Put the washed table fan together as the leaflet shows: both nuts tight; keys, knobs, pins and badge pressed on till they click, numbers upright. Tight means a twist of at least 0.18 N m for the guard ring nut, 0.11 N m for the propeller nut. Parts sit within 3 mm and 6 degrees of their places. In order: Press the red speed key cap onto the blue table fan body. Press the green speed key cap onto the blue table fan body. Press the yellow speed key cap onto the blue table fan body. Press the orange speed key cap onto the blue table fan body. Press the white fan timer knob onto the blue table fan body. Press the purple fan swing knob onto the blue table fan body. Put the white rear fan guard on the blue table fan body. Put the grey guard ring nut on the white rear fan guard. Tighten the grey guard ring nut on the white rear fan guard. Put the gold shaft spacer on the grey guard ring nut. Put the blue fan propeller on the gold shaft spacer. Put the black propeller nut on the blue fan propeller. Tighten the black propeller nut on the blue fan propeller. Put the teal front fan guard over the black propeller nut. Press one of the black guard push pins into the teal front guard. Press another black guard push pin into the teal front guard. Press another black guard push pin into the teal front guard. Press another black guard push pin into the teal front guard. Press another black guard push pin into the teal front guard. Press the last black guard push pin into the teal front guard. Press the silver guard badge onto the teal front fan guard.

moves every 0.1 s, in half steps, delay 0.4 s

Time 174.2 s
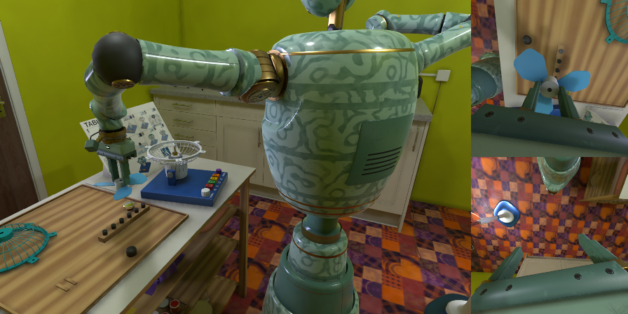C523 R633546549500600500401500513110e691496504 L417599446500600500413500548035e449511389

L536460598502484499500
L535460601502482499500
L535460601500482500500
L535462601500482500500e478548603
L536462598500482500500e484530606
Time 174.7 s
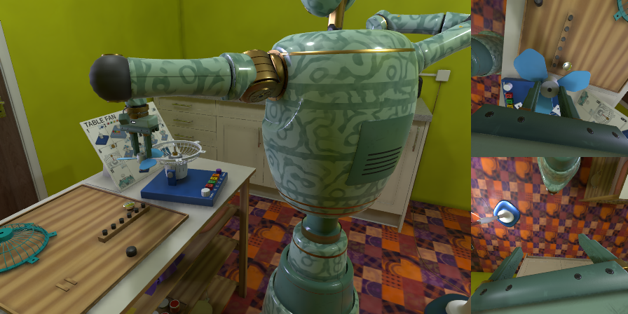C523 R633546549500600501401500513110e691496504 L427589472499600500406500534035e440521401

L536460598500484500500
L534464595500484500500
L530482583500484500500
L525500568501488502500
L515514539501494502500
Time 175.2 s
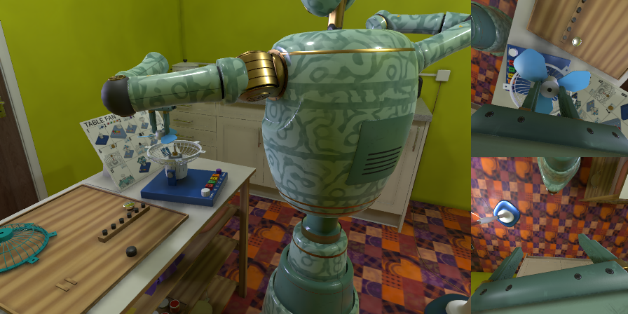C523 R633546549500600501401500513110e691496504 L436578499500600500402500518035e434534425

L506520513
L499514498
L498504496502500499500
hold
L502500499
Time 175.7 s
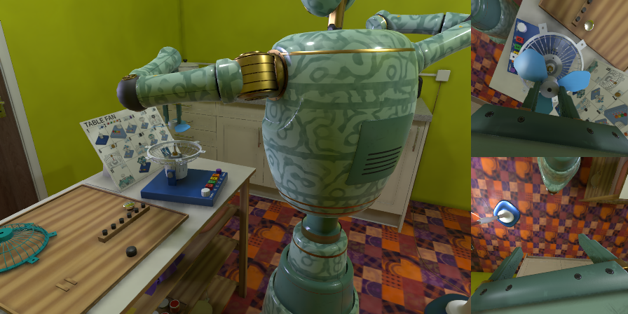C523 R633546549500600500401500513110e691496504 L442577517500600499400500508035e435536447

L501506497
L501534493
L501560488
L500560491
L498540496
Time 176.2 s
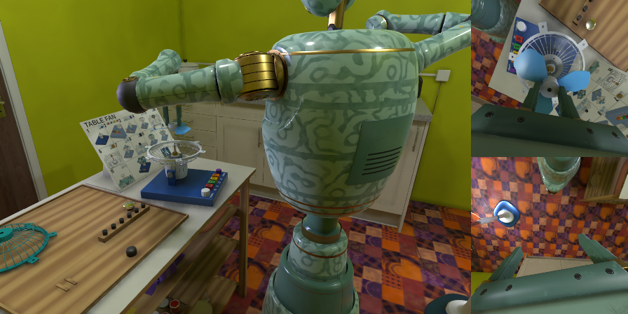C523 R633546549500600500401500513110e691496504 L442578516500600500400500508035e435537446

L499524498
L502516499
L502508499
hold
hold
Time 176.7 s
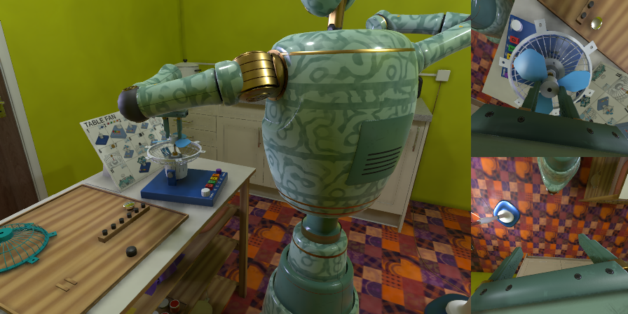C523 R633546549500600500401500513110e691496504 L442591515500600500400500508035e436543443

L500520500
L500540500
L502542499
L502530499
L502514499
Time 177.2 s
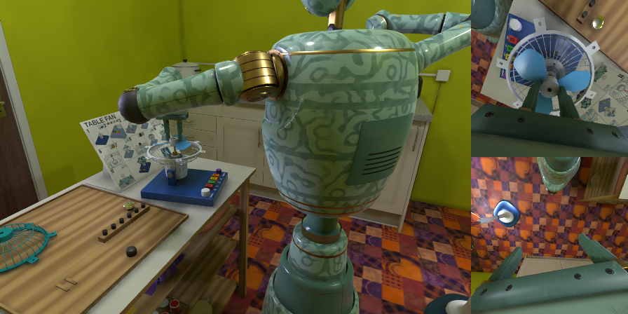C523 R633546549500600500401500513110e691496504 L442593515500600500400500508035e436544443

hold
L500504500
hold
L500504500500500500512
hold
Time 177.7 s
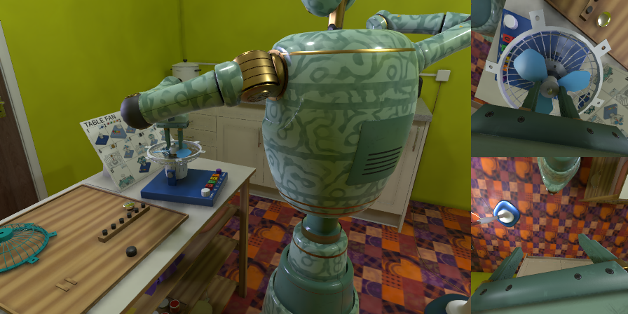C523 R633546548500600501401500513110e691496504 L442600515499600500400499508035e437547443

hold
hold
L502494499
L502476499
L500454496500498500495
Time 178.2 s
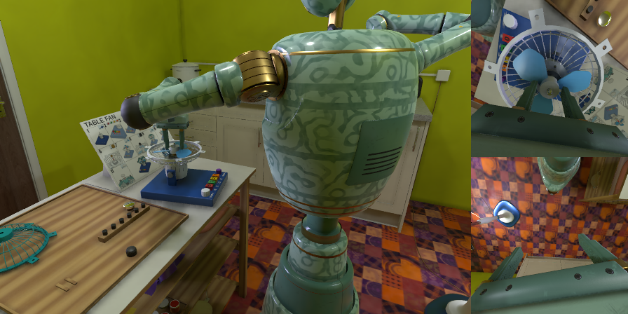C523 R633546549500600500401500513110e691496504 L442601515500600500400500508047e437548443

L496436482500490500500
L494434461500480500500
L489466429499464498500
L485504403499450498500
L484526392499442498500
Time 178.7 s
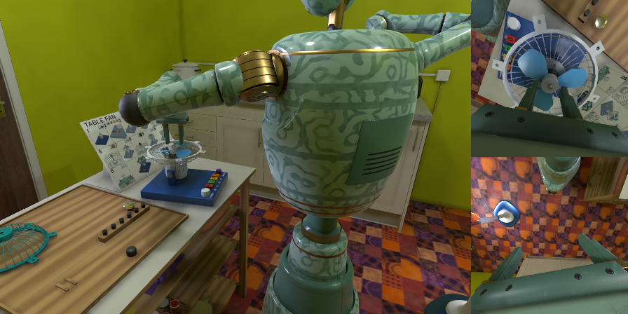C523 R633546549500600500401500513110e691496504 L442594514500600500400500507042e436545443

L486528391497442499500
L486530391497442499500
L487534393499442498500
L486538395499442498500
L486540395499442498500
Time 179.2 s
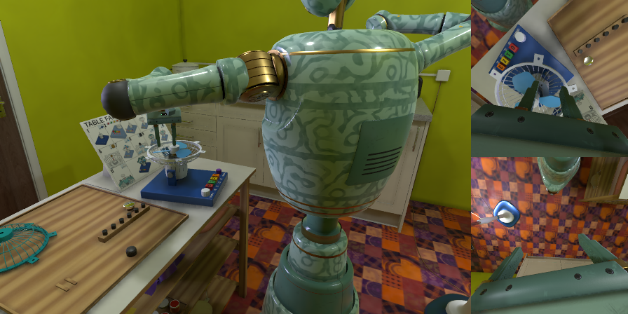C523 R633546548500600500401500513110e691496504 L439591493500600501405500467042e434536423

L487542397500442500500
L486544400500444500500
L486544400499444498500
L486544400499442498500
L486544400500442500500
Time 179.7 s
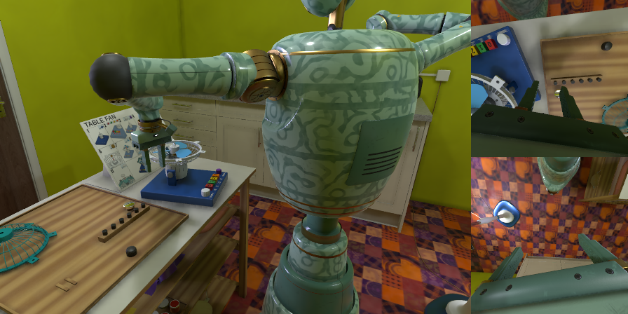C523 R633546549500600500401500513110e691496504 L435602462500600500440500420042e443517397

L486544400498444501500e521478479
L485544398498444501500e519486479
L485546403500444500500
L489552416500452500500
L492556435498464501500
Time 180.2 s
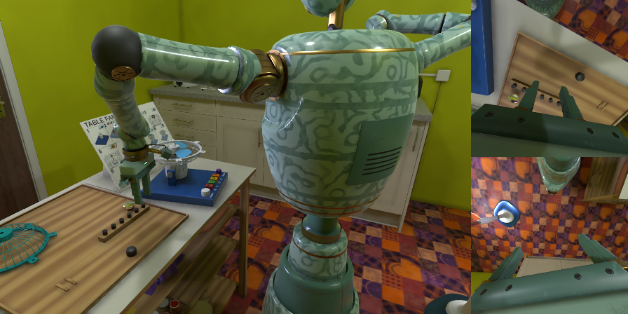C523 R633546549500600500401500513110e691496504 L431615435500600500488500401042e449507389

L496546464498480501500
L498528487
L500514500500500500500
hold
hold
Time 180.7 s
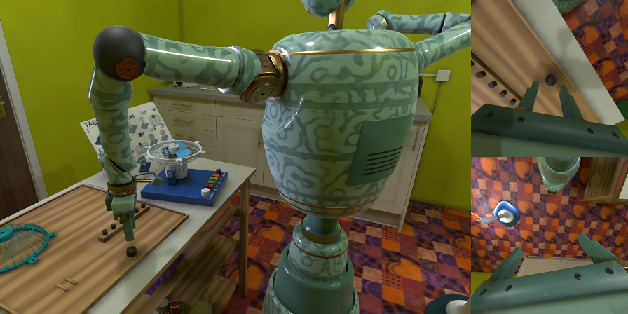C523 R633546548500600500401500513110e691496504 L428627416500600500525500403042e450508388

hold
L497524499
L495546498
L495550498
L497540499
L500522500
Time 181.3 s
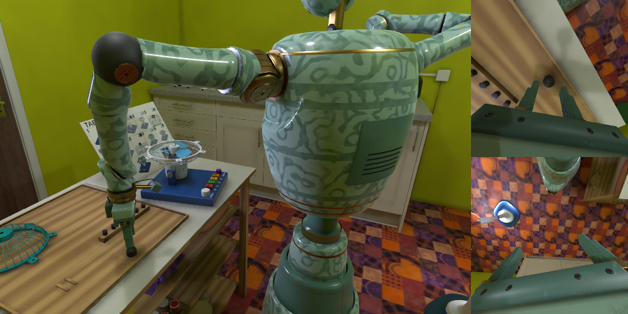C523 R633546549500600500401500513110e691496504 L427630415500600500526500403042e447512390

L500506500
hold
L500500500500500500460
L500500500500500500460
L500500500500500500466
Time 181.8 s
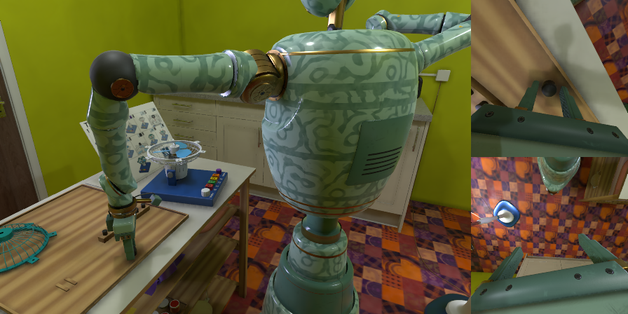C523 R633546549500600500401500513110e691496504 L427640415500600500526500403042e444519394

hold
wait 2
L500476500
L501450502
L502426513e529452468
L505416529
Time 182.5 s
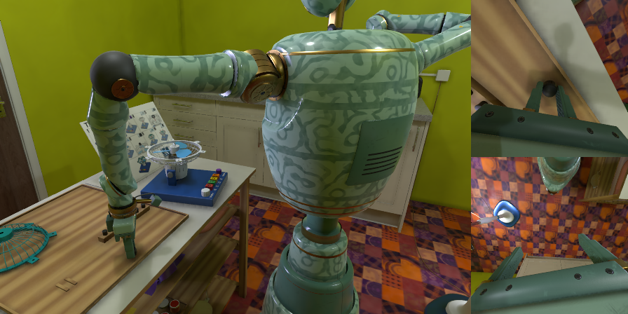C523 R633546549500600500401500513110e691496504 L427640415500600500526500403027e444519394

L510424555
L513438579
L512446590
L514448591
L514446591
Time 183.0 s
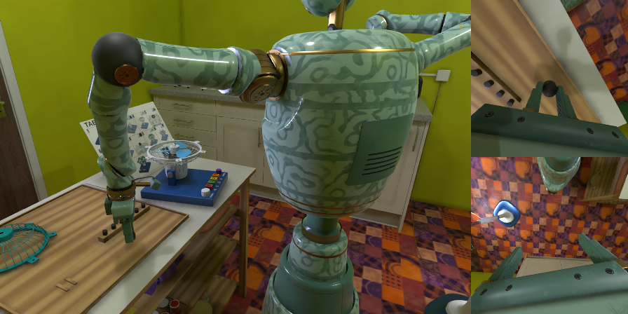C523 R633546548500600501401500513110e691496504 L427624419500600500526500404027e450508388

L514446591
L514448591
L514448591
L515450593
L513454594
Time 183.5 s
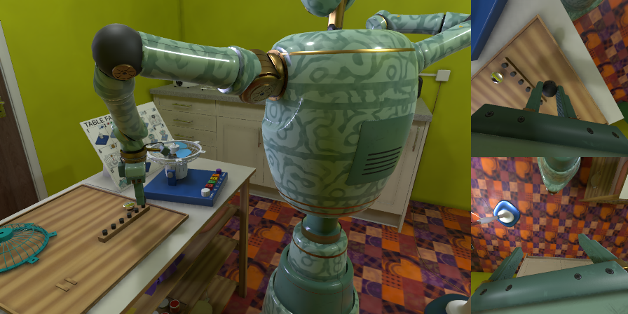C523 R633546549500600500401500513110e691496504 L430611440500600500526500404027e449508390

L514456596
L514458596500500500500
L514458596
L514460596e475564584
L515462597e480556595
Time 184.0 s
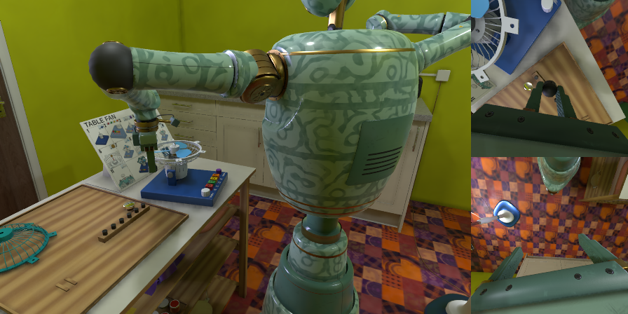C523 R633546549500600500401500513110e691496504 L435596468500600500526500404027e440520401

L513462598e486544606
L515464597
L514466596
L513484580
L511504562
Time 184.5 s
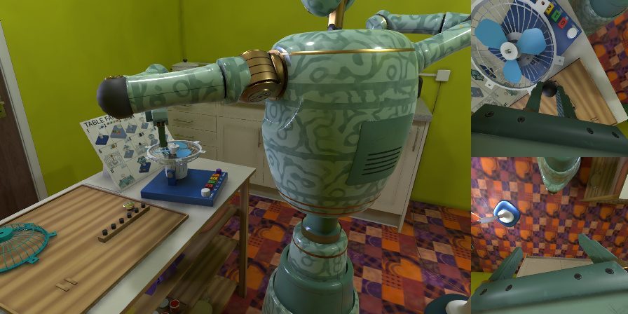C523 R633546549500600501401500513110e691496504 L439586493501600500527500404027e434536424

L505518533501500502500
L503520510
L499512498
hold
hold
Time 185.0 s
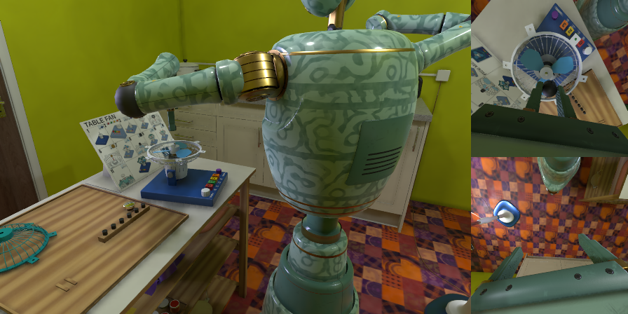C523 R633546549500600500401500513110e691496504 L442581514501600499526499404027e435540443

hold
L501528497
L500552496
L501552497
L500536500
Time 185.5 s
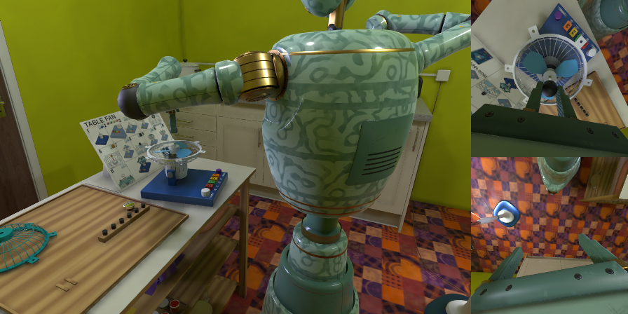C523 R633546549500600500401500513110e691496504 L442584515500600500526500404027e435541444

L502528499
L502522499
L502512499
L502504499
hold
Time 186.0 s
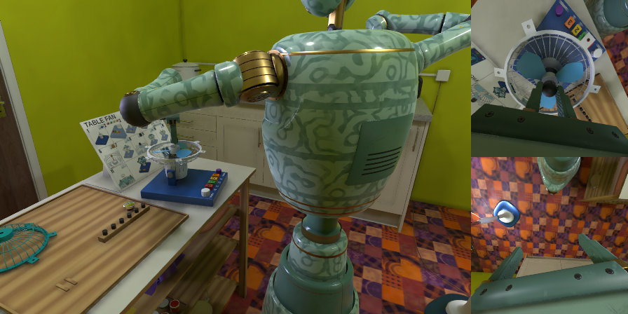C523 R633546549500600500401500513110e691496504 L442594515500600500526500404027e436546443

hold
L502504499500546500500e504516500
L502504499502592499500
L502504499502610499500
L504504498500612500500
L504504498500612500500e509520500
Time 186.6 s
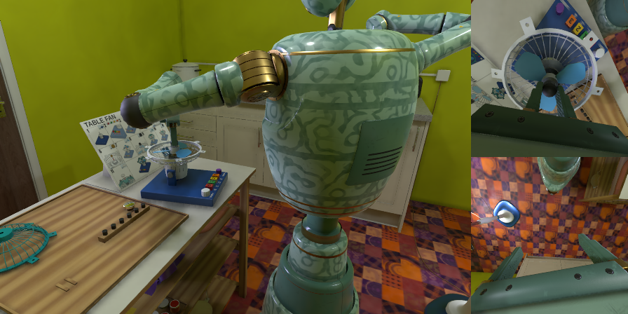C523 R633546549500600500401500513110e691496504 L442596515500600500523500403027e437547443

L503504496500612500500
L503504496500612500500
L501504497500612500500e509524500
L501504497500612500500
L500504496500612500500
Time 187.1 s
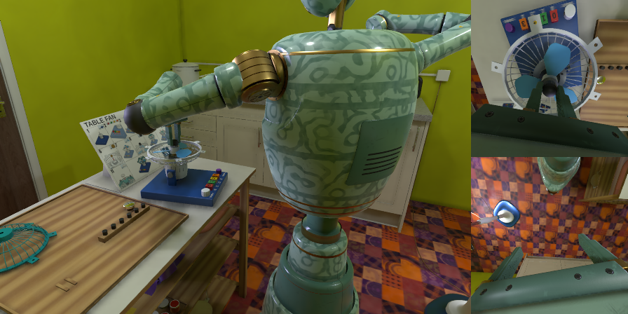C523 R633546549500600500401500513110e691496504 L442596515500600500424500435027e439552443

L500504496500612500500e512524501
L500504496500612500500
L498504496500612500500
L498504496500612500500e513526504
L498504496500612500500
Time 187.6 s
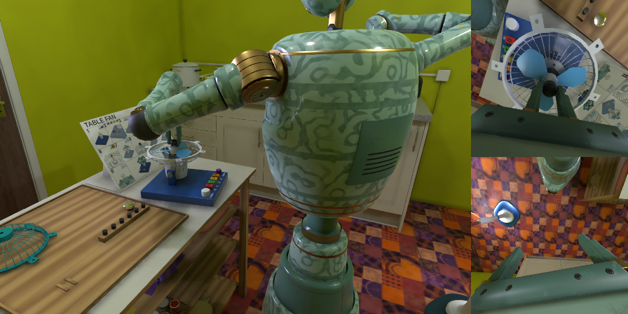C523 R633546549500600500401500513110e691496504 L442596515500600500402500521027e440556444

L496504497500612500500e509514500
L496504497501612502500e504504498
L496504497501612502500
L496504497501612502500e500502496
L496504497501612502500
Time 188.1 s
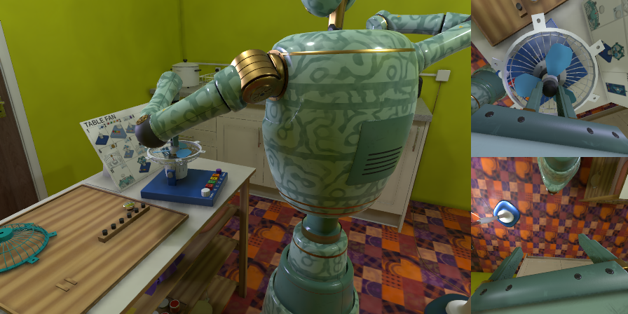C523 R633546549500600500401500513110e691496504 L442596515500600500467500594027e443562445

L495504498500612500500e499502498
L496504500502612499500e499500498
L496504500503612501500
L497504499503612501500e501502497
L497504499501612502500
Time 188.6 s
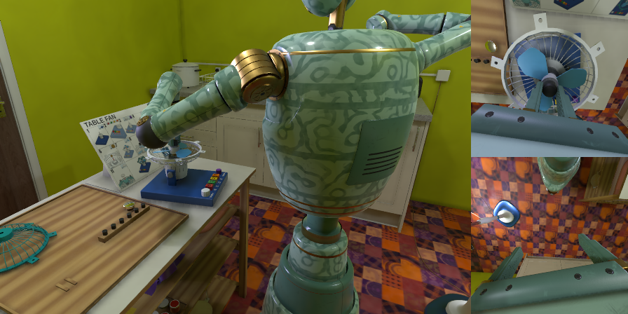C523 R633546549500600500401500513110e691496504 L442596514500600500571500571027e444562446

L498504501500612500500e503502501
L498504501500612500500
L498504501501606502500
L498502501501568502500
hold
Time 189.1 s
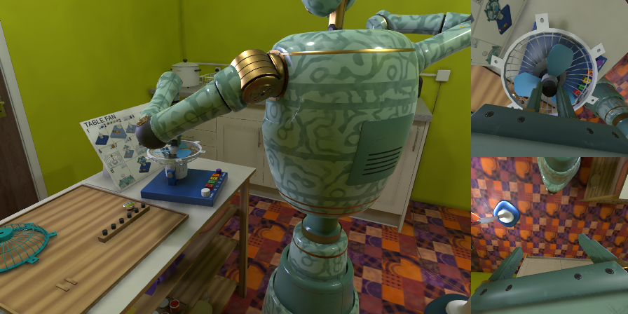C523 R633546549500600500401500513110e691496504 L442596514500600500597500477027e444563445

hold
L500502500500502500500
hold
hold
L500502500500500500514
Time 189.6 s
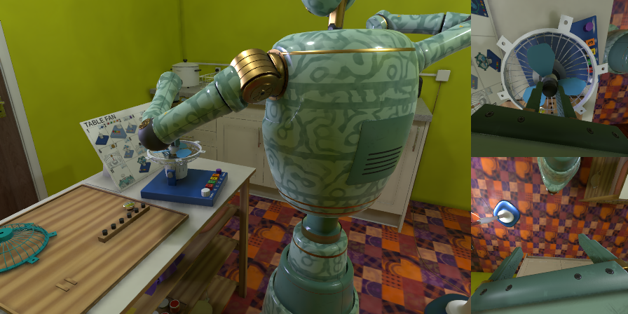C523 R633546548500600500401500513110e691496504 L442596514500600500574500433027e445564446

hold
hold
hold
L500500500500494500500
L500500500500458500500
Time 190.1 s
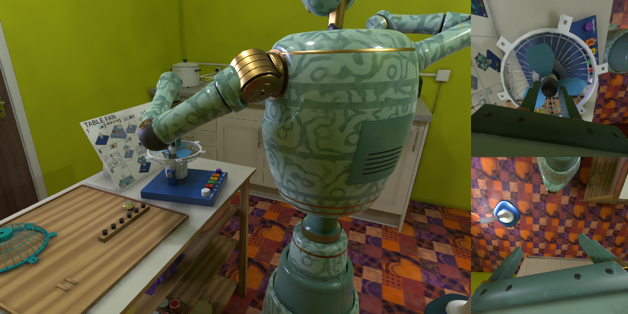C523 R633546549500600500401500513110e691496504 L442597514500600499574499433041e445564446

L500498500500418500500
L499498498500400500500e487480491
L499498498500398500500
L500498500500396500500
L500498500500396500500
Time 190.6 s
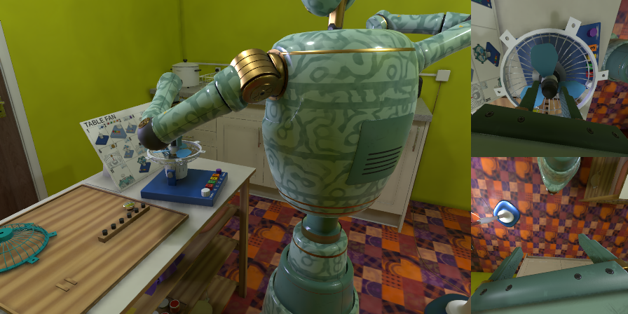C523 R633546549500600500401500513110e691496504 L442597515500600499586500450041e445564446

L500500500500396500500e491484496
L502500499500396500500
L502500499499396498500
L500498500499396498500
L500498500500396500500
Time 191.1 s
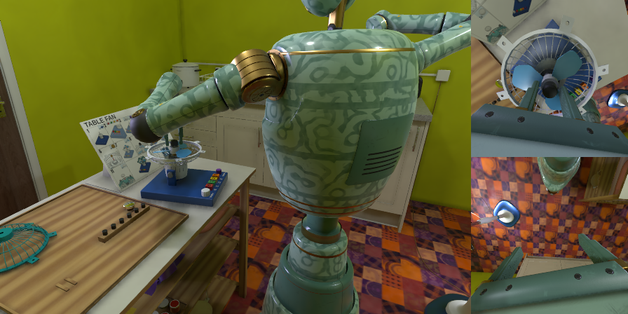C523 R633546549500600500401500513110e691496504 L442597515500600500587500550041e441557444

L502498499500398500500e495488498
L501498497500398500500
L499498498499396498500
L500500500497396499500
L500500500497396499500
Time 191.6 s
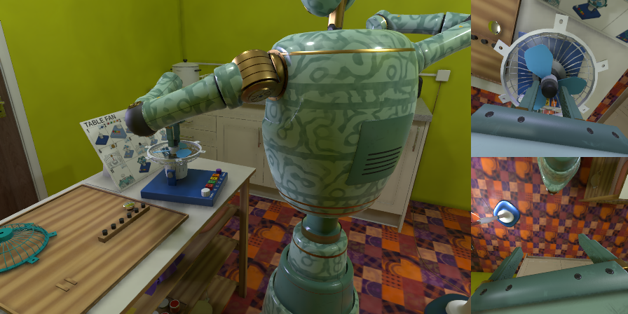C523 R633546549500600500401500513110e691496504 L442597515500600500518500598041e439553443

L500498500500396500500
L501498497500396500500
L502498499500396500500
L500500500500398500500e498494501
L500500500500396500500
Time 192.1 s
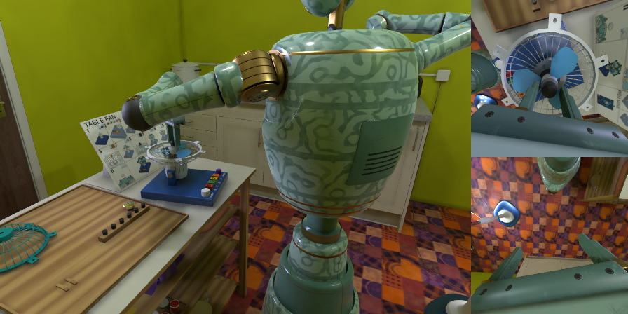C523 R633546549500600500401500513110e691496504 L442596515500600500423500564041e437548443

L501500497499396498500
L500498500499398498500
L500498500500396500500
L500498500500396500500
L500498500500396500500
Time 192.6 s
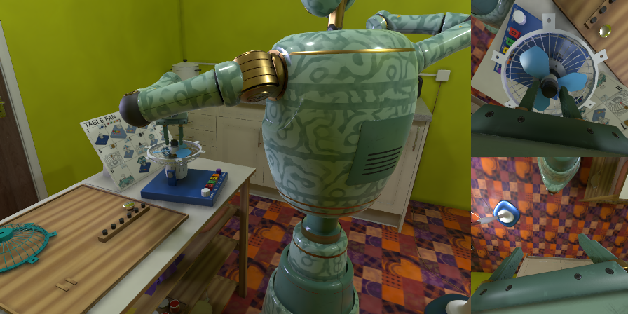C523 R633546549500600500401500513110e691496504 L442597514500600500401500484041e436546443

L500498500499398498500
L502500499499398498500
L501498497500396500500
L501498497500402500500
L500498500500438500500
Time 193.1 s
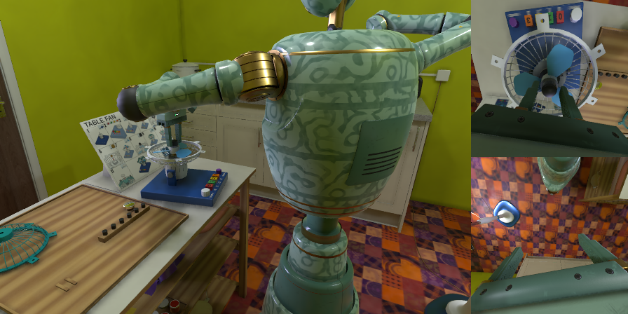C523 R633546549500600500401500513110e691496504 L442596515500600500465500406041e435541443

L500500500
hold
hold
L500500500500500500460
hold
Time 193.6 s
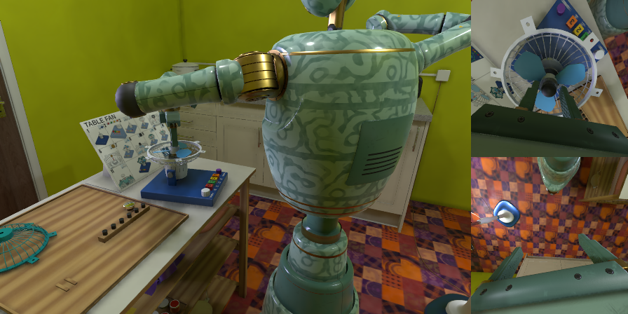C523 R633546549500600500401500513110e691496504 L442596514500600500530500405041e435539443

hold
hold
L501500497500524500500
L501500497500564500500
L501500497500594500500
L501500497500604500500
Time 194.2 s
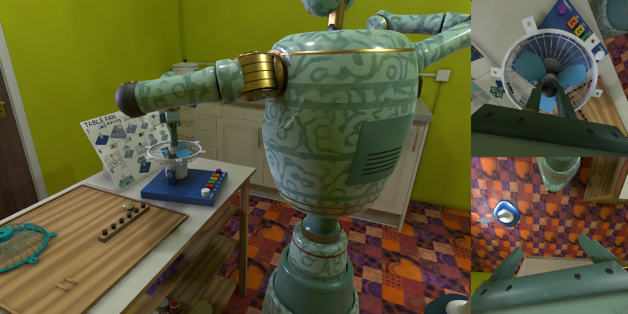C523 R633546549500600500401500513110e691496504 L442596515500600500530500405027e435539443

L501500497500604500500
L501500497500606500500e504518500
L501500497502606499500
L501500497502606499500
L501500497502604499500
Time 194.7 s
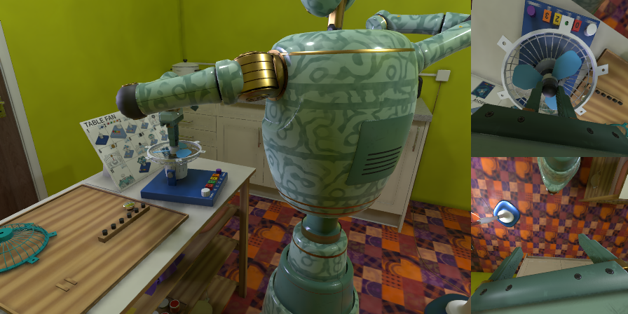C523 R633546549500600500401500513110e691496504 L442596515500600500472500404027e435541443

L501500497500604500500
L501500497500606500500
L501500497500606500500
L499500498500604500500
L499500498500604500500
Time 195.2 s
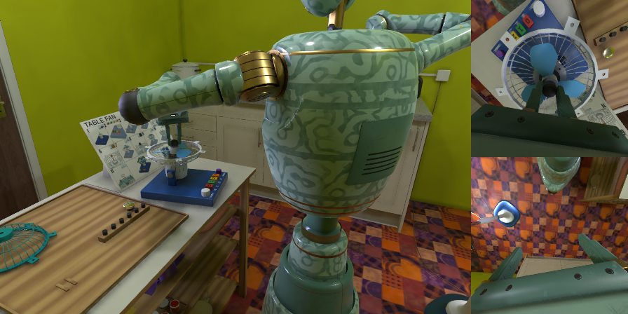C523 R633546549500600500401500513110e691496504 L442596515500600500405500469027e436544443

L499498498502606499500e506520499
L499498498502606499500
L499498498501604502500
L499498498501604502500
L499498498503604501500
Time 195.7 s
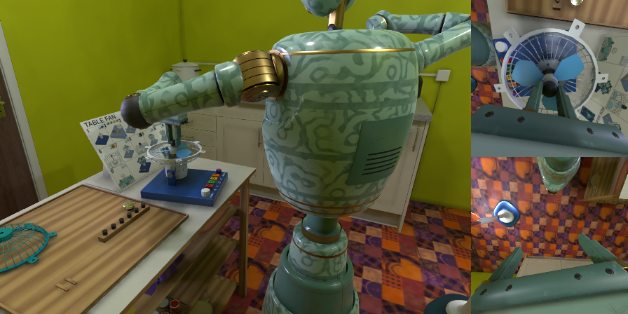C523 R633546549500600500401500513110e691496504 L442596515500600500420500560027e437547443

L499498498503604501500
L499498498502604499500e509520504
L499498498502604499500
L499498498503606501500
L499498498503604501500
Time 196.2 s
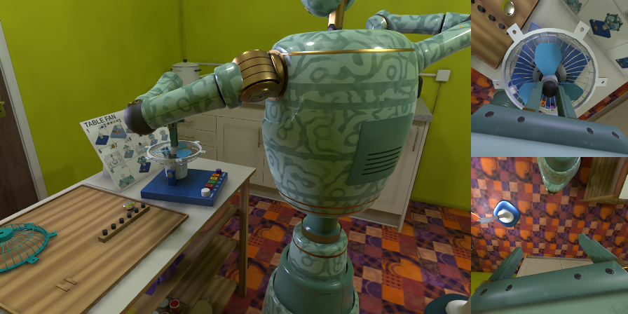C523 R633546549500600500401500513110e691496504 L442596515500600500514500599027e439552443

L499498498503606501500
L499498498502604499500e512524505
L499498498500604500500
L499498498503604501500
L499498498502604499500
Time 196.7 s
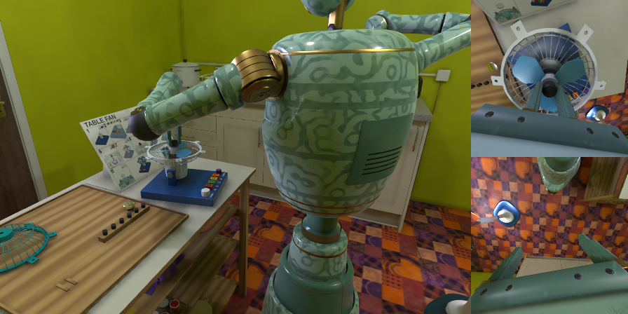C523 R633546549500600500401500513110e691496504 L442597515500600500590500544027e441557444

L499498498500606500500e515524508
L499498498501582502500
L499498498501540502500
L499498498500510500500
hold
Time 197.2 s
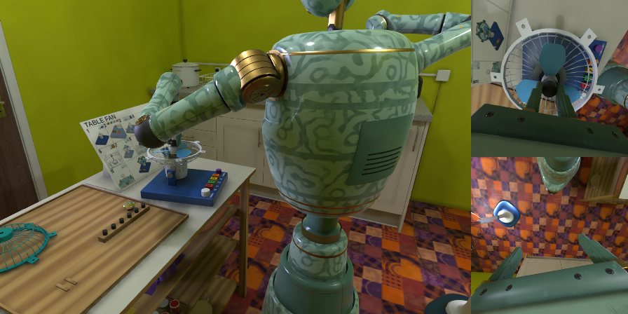C523 R633546549500600500401500513110e691496504 L442597515500600500588500452027e444564446

hold
L499498498500500500513
hold
hold
L502500499500498500500
